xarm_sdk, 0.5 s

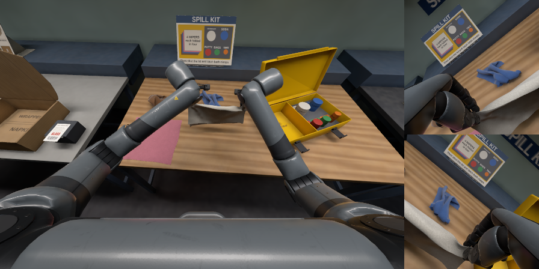R 608 -198 207, -1 0 -100, 100 -6 -1, 0, tips 17 35 124, 24 51 125, 6 52 124, -14 43 56. L 622 51 221, 0 0 -100, -100 5 0, 0, tips 17 -37 124, 24 -52 125, 6 -51 125, -14 -43 56. Base. Head 0 55. Camera 121 0 660, 57 0 -82, 0 -100 0
right.set_servo_cartesian([607.6, -198.3, 207.3, -179.7, 0.2, 86.5])
right.set_gripper_position(0)
right.move_thumb(16.7, 34.9, 124.4)
right.move_index(23.8, 50.7, 125.0)
right.move_middle(5.6, 51.7, 124.4)
right.move_ring(-13.5, 42.6, 56.3)
left.set_servo_cartesian([622.3, 50.5, 220.9, 179.7, 0.1, -92.8])
left.set_gripper_position(0)
left.move_thumb(16.7, -37.2, 124.4)
left.move_index(23.9, -52.1, 125.0)
left.move_middle(5.6, -51.3, 125.4)
left.move_ring(-13.6, -43.2, 56.4)
base.move(0.0, 0.0, 0.0)
head.move(0.1, 55.1)

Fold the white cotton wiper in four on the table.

right.set_servo_cartesian([639.3, -201.2, 177.5, -179.6, 0.2, 86.4])
right.move_thumb(18.7, 54.4, 117.6)
right.move_index(22.8, 40.4, 121.1)
right.move_middle(5.6, 44.1, 120.3)
right.move_ring(-13.4, 42.6, 56.2)
left.set_servo_cartesian([645.9, 48.8, 184.3, 179.7, 0.1, -92.8])
left.move_thumb(19.0, -56.6, 117.5)
left.move_index(22.9, -42.7, 121.1)
left.move_middle(5.6, -43.1, 120.0)
left.move_ring(-13.4, -43.3, 56.4)
base.move(0.1, 0.0, 0.0)
